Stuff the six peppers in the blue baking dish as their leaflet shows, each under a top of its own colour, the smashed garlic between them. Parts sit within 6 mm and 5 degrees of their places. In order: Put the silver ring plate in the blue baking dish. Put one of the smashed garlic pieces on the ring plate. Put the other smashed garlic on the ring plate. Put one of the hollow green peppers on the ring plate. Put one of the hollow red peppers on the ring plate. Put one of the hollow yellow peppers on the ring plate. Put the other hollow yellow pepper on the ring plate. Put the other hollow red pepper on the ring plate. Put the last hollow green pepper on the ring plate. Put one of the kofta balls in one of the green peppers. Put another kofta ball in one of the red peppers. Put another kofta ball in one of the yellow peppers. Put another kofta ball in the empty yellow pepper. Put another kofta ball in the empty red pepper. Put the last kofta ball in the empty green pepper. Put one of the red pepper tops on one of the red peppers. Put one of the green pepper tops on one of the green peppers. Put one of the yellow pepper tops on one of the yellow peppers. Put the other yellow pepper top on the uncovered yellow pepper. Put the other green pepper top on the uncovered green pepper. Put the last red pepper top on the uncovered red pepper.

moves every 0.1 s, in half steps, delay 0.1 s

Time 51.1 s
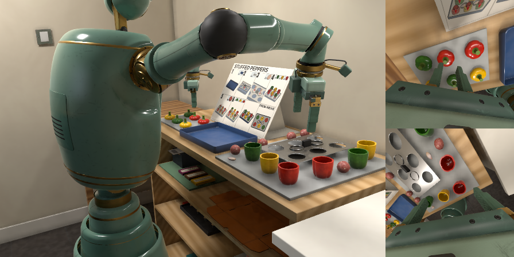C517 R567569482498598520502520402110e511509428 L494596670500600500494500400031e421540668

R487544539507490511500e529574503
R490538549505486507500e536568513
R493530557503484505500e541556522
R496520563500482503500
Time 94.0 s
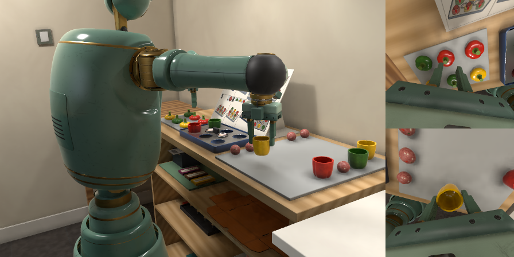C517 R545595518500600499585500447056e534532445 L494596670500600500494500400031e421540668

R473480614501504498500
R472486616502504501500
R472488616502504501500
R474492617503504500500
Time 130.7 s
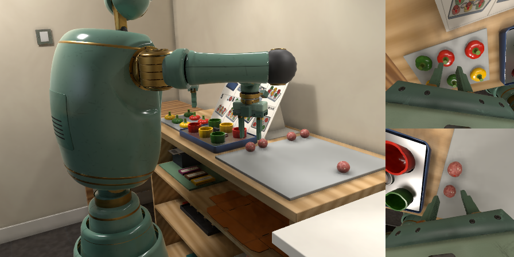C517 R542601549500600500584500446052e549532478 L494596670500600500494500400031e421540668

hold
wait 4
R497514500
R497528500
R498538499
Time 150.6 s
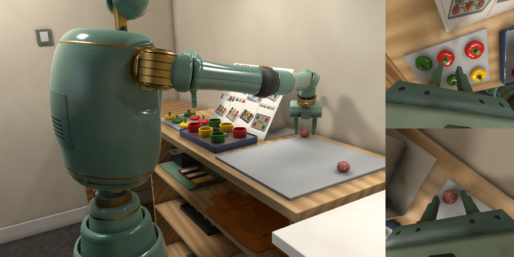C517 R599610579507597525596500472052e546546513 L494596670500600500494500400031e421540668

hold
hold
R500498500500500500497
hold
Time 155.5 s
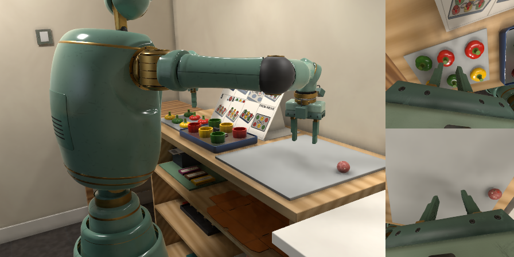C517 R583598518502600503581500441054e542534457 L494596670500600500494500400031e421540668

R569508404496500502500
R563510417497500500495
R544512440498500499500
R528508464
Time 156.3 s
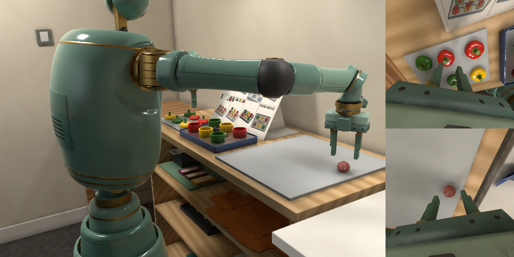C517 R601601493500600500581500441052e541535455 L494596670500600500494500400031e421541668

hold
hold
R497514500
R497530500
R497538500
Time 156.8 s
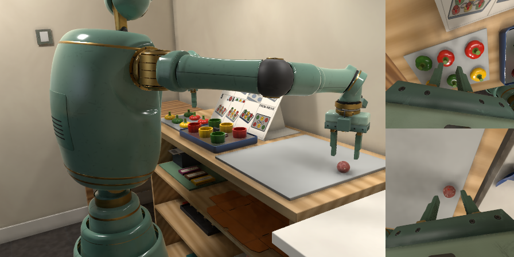C517 R601602493500600500581500441052e541536455 L494596670500600500494500400031e421541668

R497538500
R497526500
R498510499500500500482
hold
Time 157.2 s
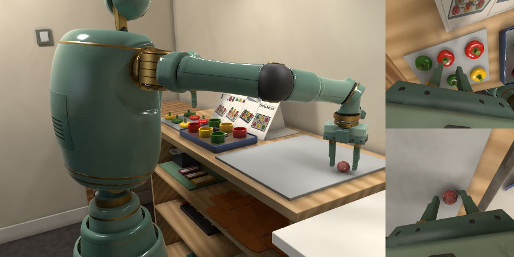C517 R601610493500600500581500441052e541538457 L494596670500600500494500400031e421541668

hold
R500498500500500500497
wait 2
R500496500501500498496
R498484499501500498508
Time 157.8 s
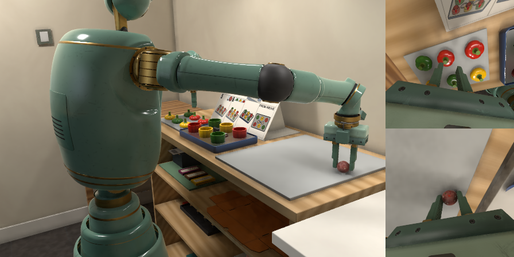C517 R601610493500600500581500441034e541538457 L494596670500600500494500400031e421541668

R492470503
R467464527
R438466554
R418476572499500502500
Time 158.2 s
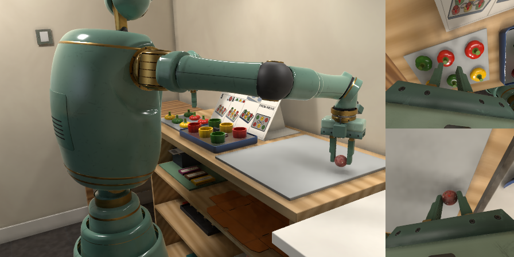C517 R598605495501600501581500441035e540536454 L494596670500600500494500400031e421541668

R408484582e502486501
R403486585
R403486585
R401488584
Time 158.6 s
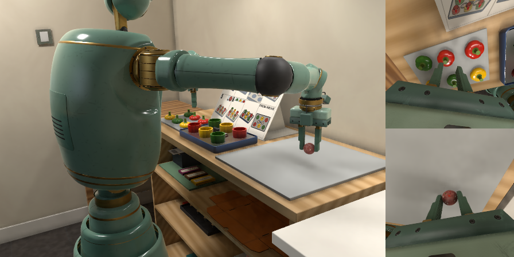C517 R579601513501600500580499441035e539534453 L494596670500600500494500400031e421540668

R400488586
R402486587
R402486587
R403486585
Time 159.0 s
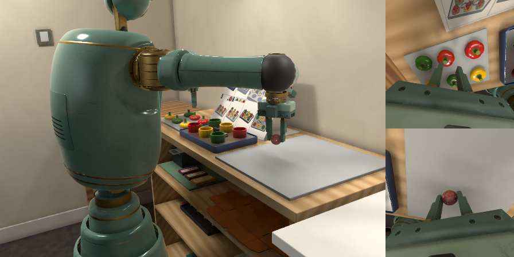C517 R558598532501600500581499441035e544533462 L494596670500600500494500400031e421540668

R404486584
R403486585
R400488586
R403492585500500500500
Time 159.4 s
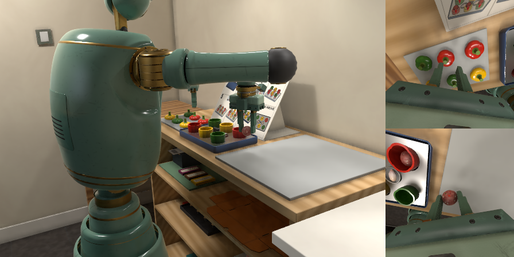C517 R537595551501600500581500441035e549531481 L494596670500600500494500400031e421540668

R408496579
R429508561
R453518539
R477514520
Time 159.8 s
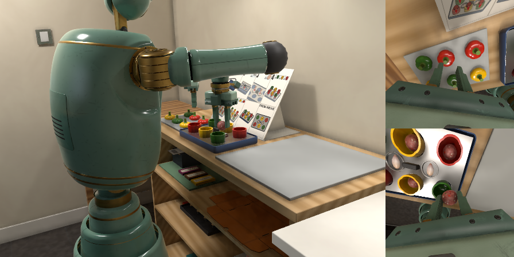C517 R518595568501600499581499441035e549528504 L494596670500600500494500400031e421540668

hold
hold
hold
hold
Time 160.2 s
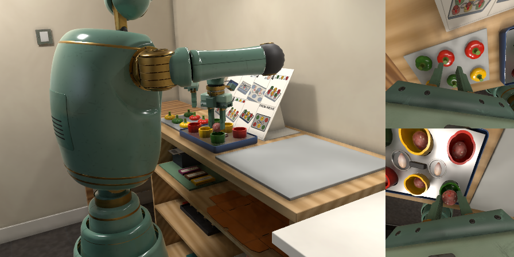C517 R515597570500600500580500441035e549530508 L494596670500600500494500400031e421540668

hold
R500500497
hold
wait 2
L499526510
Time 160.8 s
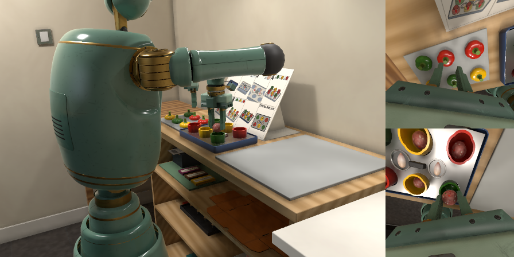C517 R515597570500600500581500441035e549530508 L494596670500600500494500400031e421540668

R500502500 L499550520
R500514500 L498548514500500497500
R500526500 L499534504
R500520500 L498518499
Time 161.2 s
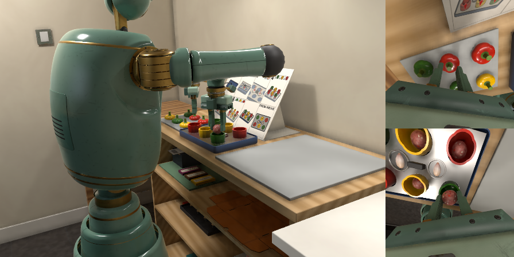C517 R515599570500600500581500441035e549531508 L494605673500600500494500400031e421545667

R500508500500500500514 L500506500500500500477
R498500499500500500511
hold
L498500499
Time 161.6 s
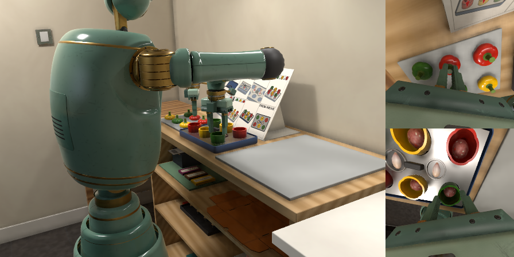C517 R515601570500600500581500441046e549533508 L494607673500600500494500400011e421546667

R500496500 L498496499
R500484500 L498484499500500500497
R504470495 L501466496500500500497
R531462474 L513444472500500500497
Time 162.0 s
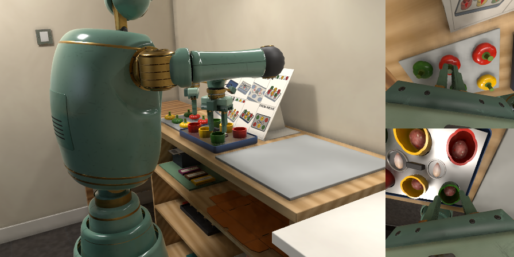C517 R515599570500600500581500441046e549532508 L494605673500600500494500400011e421545667

R564460450500500500505 L527430444500500500497
R584466433 L542442415502500501497
R594470425 L551462394502500501497
R598474426 L555478387500498500497
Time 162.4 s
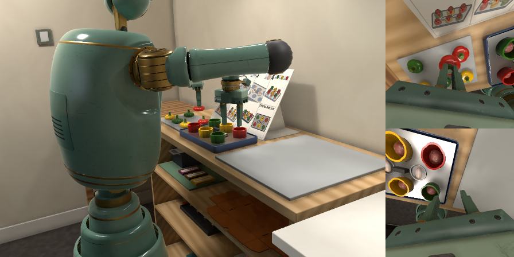C517 R530591558500600500581500441051e550527493 L501592658500600500494500400011e427539667

R599476424499500502500 L558484384498498499497
R598478423 L556486385500500500497
R595482426 L556486382500500500497
R575492440 L555486384498498499497
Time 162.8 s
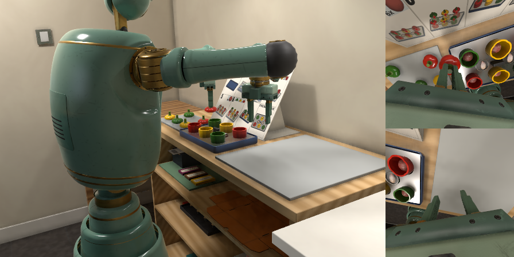C517 R552586542499600500581501441051e547526472 L514589632500600501495501400011e444536659

R552502458 L556486385498498499497
R528504477 L556486385500498500497
L556486385500498500497
R500498500 L558488384498500499497
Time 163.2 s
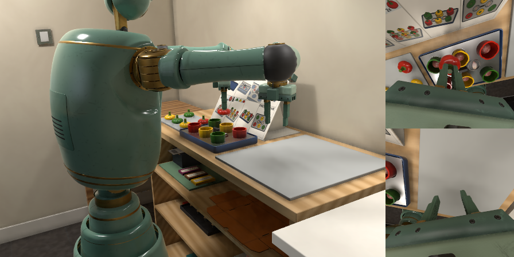C517 R561586534499600500581501441051e545528464 L525586609500600500496500400011e462532645

L554492391500500497497
L541500412500500497497
L529506438500500497497
L515504471498500499497
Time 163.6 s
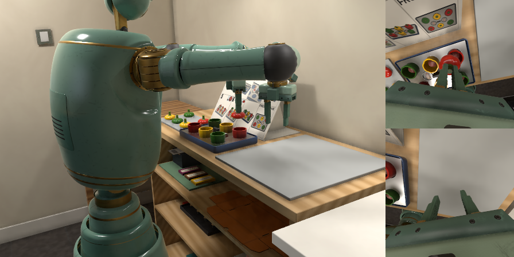C517 R562586534499600500581500441051e545527464 L537585584500600500497500400011e475530624

L505502491498500499497
L500500500500502497497
L499498502501502498504
L499498502500500500500
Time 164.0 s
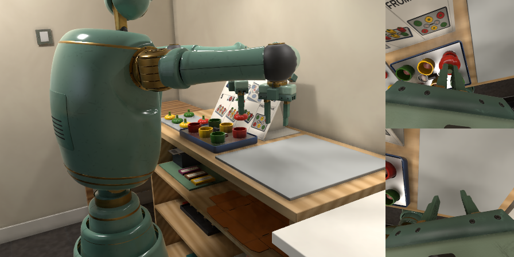C517 R562586534500600500581500441051e545527464 L539586582501600500496500400011e477531620

L499502502
L494514500
L491528498
L491538498
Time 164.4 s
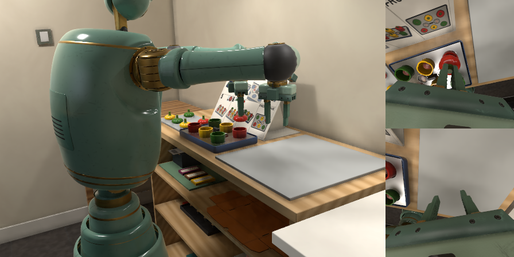C517 R562586534499600500581500441051e545527464 L538588582501600500496500400011e476532621

L494542498
L496532499
L498522499
L499510502
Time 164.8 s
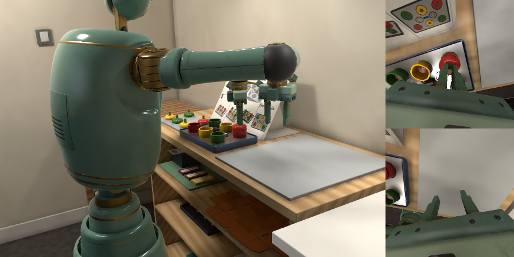C517 R562586534499600500581500441051e545528464 L537596581500600500496500400011e476537621

hold
hold
L498502499502500501515
hold
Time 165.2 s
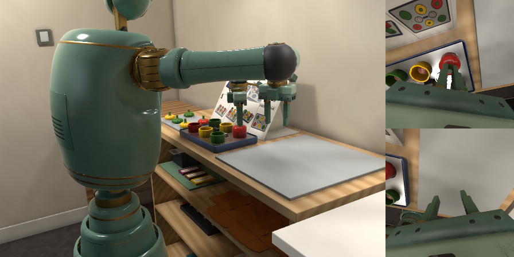C517 R562586534499600500581500441051e545527464 L537597581501600500497500400011e476538621

hold
hold
L499494502
L500474500
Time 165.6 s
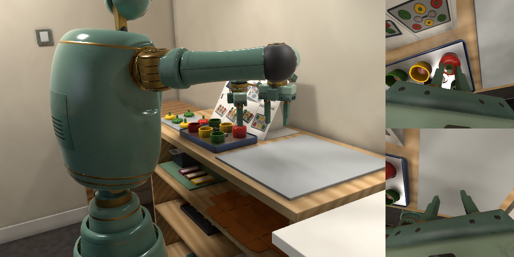C517 R562586534499600500581500441051e545528464 L537597581500600500497500400026e476538621

L493456505
L473456532
L448470564
L430490588499502502500
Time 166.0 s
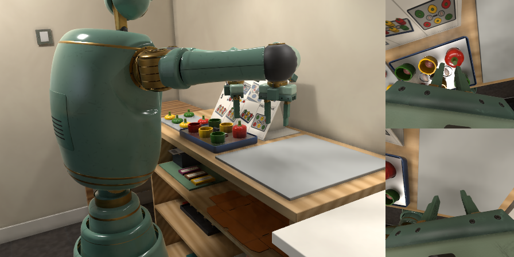C517 R562586534499600500581500441051e545527464 L533589586501600501496501400026e474533626

L421504598499504502505
L418512598499504502500e419516594
L418514598500506503500e411520585
L418516598500506503500
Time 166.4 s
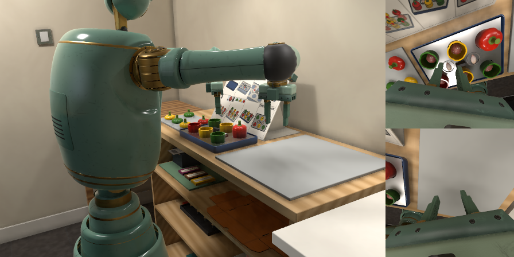C517 R562586534499600500581500441051e545527464 L516590608501600500494500400031e459534648

L417518600500506503500
L417516600500506503500
L418514601500504503500
L418516601500504503500
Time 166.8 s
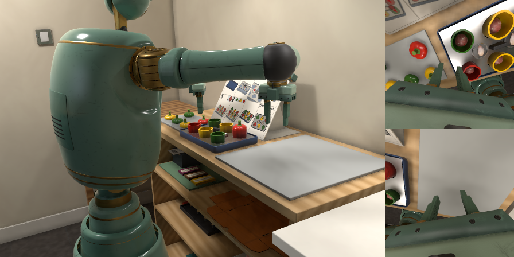C517 R562586534499600500581500441051e545527464 L498594630501600500489500401031e437537663

L418516598500504503500
L418518598
L424518595500502500500
L438518576
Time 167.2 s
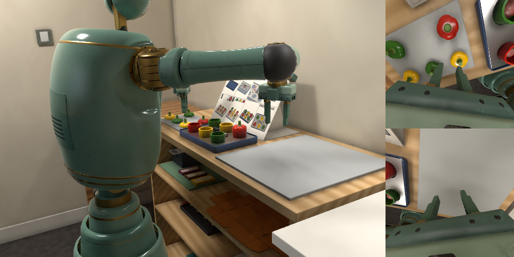C517 R562586534499600500581500441051e545527464 L481597652500600500487500401031e413539670

L456514552
L479508527502500501500
L493502508
hold
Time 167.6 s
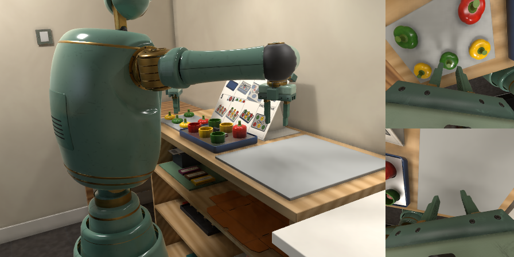C517 R562586534499600500581500441051e545527464 L473600662500600500486500401031e401540670

hold
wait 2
L500524500
L502544501
L500532503
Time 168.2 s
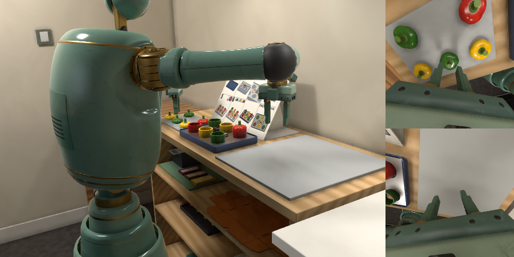C517 R562586534500600500581500441051e545527464 L473602662500600500486500401031e401540670

L500512500501500498477
hold
L498498499500500500500
hold
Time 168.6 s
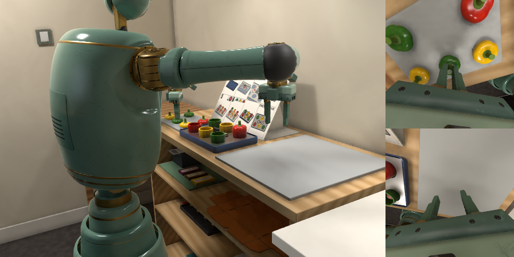C517 R562586534500600500581500441051e545527464 L473607662500600500486500401011e401542670

L500496500
L500484500500500500497
L501468496500500500497
L510448477500500500497
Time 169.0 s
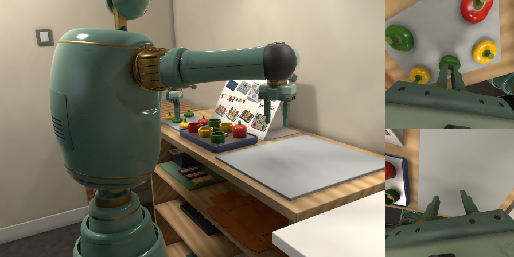C517 R562586534499600500581500441051e545527464 L473605662500600500486500401011e401542670

L521434454500500500497
L533444428500500500497
L542462405500498500497
L547476396500498500497
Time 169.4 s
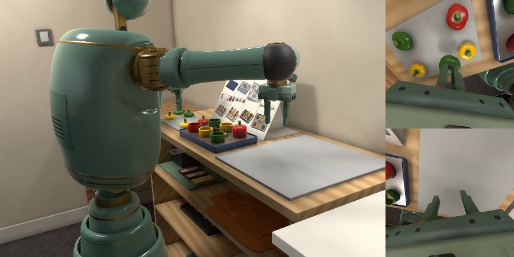C517 R562586534500600500581500441051e545527464 L478593652500600500486500401011e407537670

L549484394499500502497
L547488396499500502497
L546488394500498500497
L547486393498498499497
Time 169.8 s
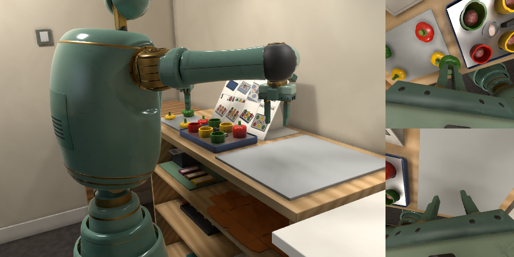C517 R562586534500600500581500441051e545527464 L488590629499600501487500401011e427534667

L549488394498498499497e592490455
L549488394500498500497e591492446
L547486396500498500497
L549486394500498497497
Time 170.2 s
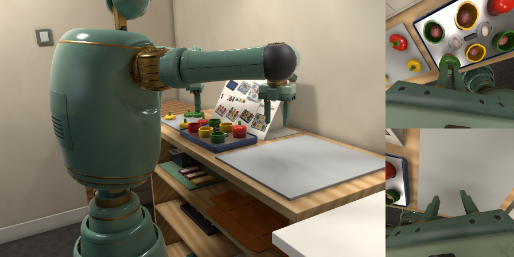C517 R562586534500600500581500441051e545527464 L499587605499600501489501401011e448531656

L550488395500500497497
L549492397498500499497
L545496402498500499497e559502422
L536500421498500499497
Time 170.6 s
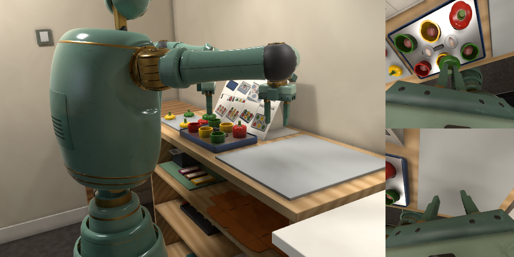C517 R562586534500600500581500441051e545527464 L510585582499600501490501401011e466527639

L524504447498500499497
L514504475498500496497
L505502494500500497497
L500498500498500499497
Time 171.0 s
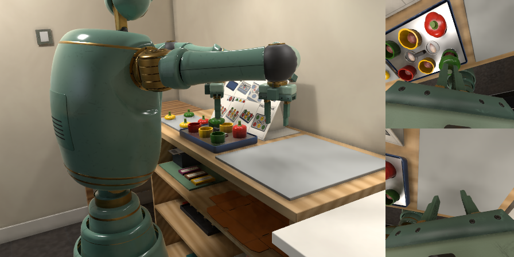C517 R562586534500600500581500441051e545528464 L516585569499600501490501401011e473528628

L499498502498500499497
L499500502500500500497
L499502502
L497516500500502500500
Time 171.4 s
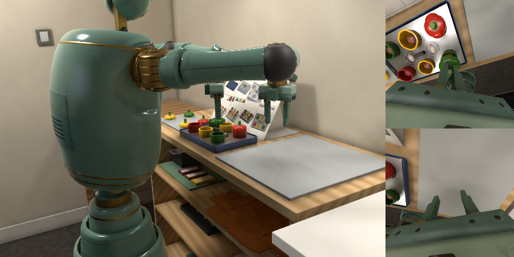C517 R562586534500600500581500441051e545528464 L516585569500600500490500400011e473528628

L496532502500502500497
L496540502500502500497
L497542500500502500497
L499534502500500500497
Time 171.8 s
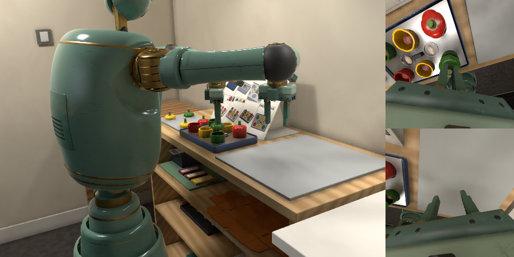C517 R562586534499600500581500441051e545528464 L515592569500600500489500401011e473532628

L500522500498500499497
L498510499498500499497
hold
hold
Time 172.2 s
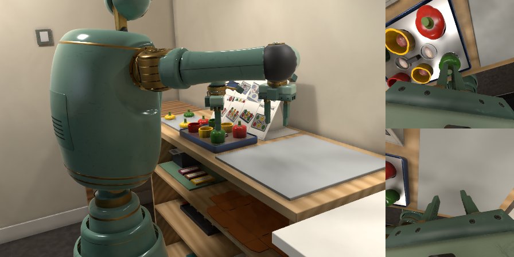C517 R562586534500600500581500441051e545528464 L515597570500600500489500401011e473536628

L498502499502500501515
hold
hold
hold
